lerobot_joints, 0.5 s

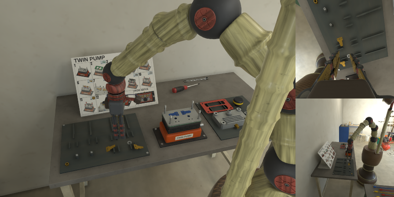R joints -45 17 31 86 0 46 -34, 445 421 900, 0 -1 -100, 98 -17 0, 37. Torso joints 175. Base. Camera -275 417 1582, 80 -12 -59, -15 -99 0
{"j1.pos": -45.5, "j2.pos": 17.5, "j3.pos": 30.5, "j4.pos": 85.9, "j5.pos": -0.4, "j6.pos": 46.3, "j7.pos": -34.2, "grip.pos": 28, "t1.pos": 175.1, "forward.pos": 0.0, "left.pos": 0.0, "turn_left.pos": 0.0}

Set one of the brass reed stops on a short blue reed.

{"j1.pos": -50.3, "j2.pos": 25.6, "j3.pos": 30.5, "j4.pos": 79.6, "j5.pos": -0.5, "j6.pos": 44.3, "j7.pos": -45.8, "grip.pos": 28, "t1.pos": 175.1, "forward.pos": 0.1, "left.pos": -0.1, "turn_left.pos": 0.0}
